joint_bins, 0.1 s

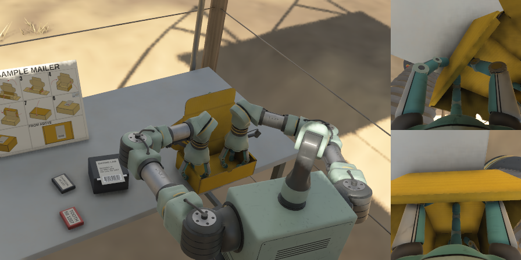R joints 77 27 -82 81 -137 110 39, 564 -151 18, 0 0 -100, -93 37 0, 36, tips 0 -24 147, 25 11 147, -22 14 147. L joints 86 14 -95 88 -129 100 26, 525 23 33, 8 1 -100, 95 -30 7, 37, tips 0 29 146, 20 -12 147, -24 -11 146. Torso joints 307. Base. Camera -678 632 1291, 71 -35 -62, -35 -93 12

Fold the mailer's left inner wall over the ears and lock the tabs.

128 128 128 128 128 128 128 75 128 128 128 127 128 128 129 127 128 128 128 128 128 128 128 128 89 128 128 128 128 128 128 128 127 128 128 128 128 128
